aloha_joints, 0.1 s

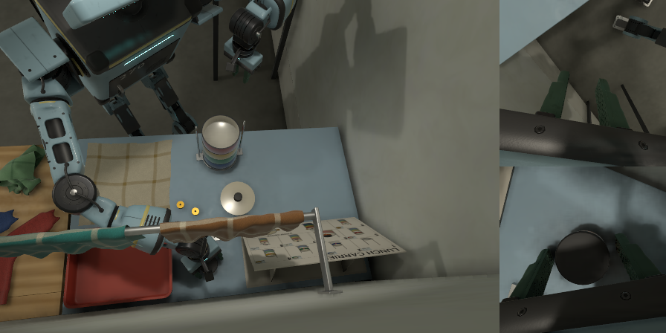R joints 103 29 -96 61 -108 57 -138, 695 -251 18, 35 0 -94, -5 -100 -2, 77. L joints 143 54 -100 138 109 -87 0, 332 206 251, 0 0 -100, -99 -13 0, 34. Torso joints 404. Base. Camera 762 -284 1106, -20 32 -93, 69 72 10
[2.492, 0.951, -1.737, 2.415, 1.895, -1.518, -0.004, 0.31, 1.803, 0.505, -1.667, 1.063, -1.884, 0.998, -2.410, 0.70, 0.404, 0.000, 0.000, 0.000]

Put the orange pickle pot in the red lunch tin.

[2.491, 0.951, -1.737, 2.415, 1.895, -1.518, -0.004, 0.31, 1.803, 0.507, -1.668, 1.069, -1.890, 0.994, -2.404, 0.68, 0.404, 0.000, 0.000, 0.000]
